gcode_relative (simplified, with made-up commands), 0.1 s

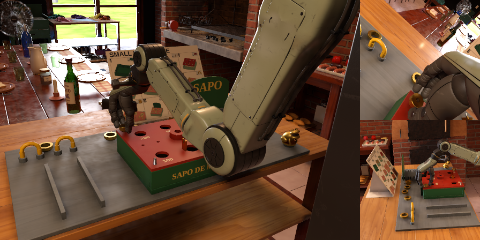R 632 207 112, 1 -1 -100, 93 37 0, 30, tips 19 31 149, 31 80 150, 8 80 150, -13 49 77. Base. Camera -285 308 522, 88 -27 -39, -28 -96 3

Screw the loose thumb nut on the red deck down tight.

G91 G1 X-0.1 Y-0.1 Z-0.7 A0.0 B-0.1 C7.5 S29.8
M100 (ring) 0.0 -0.3 1.4
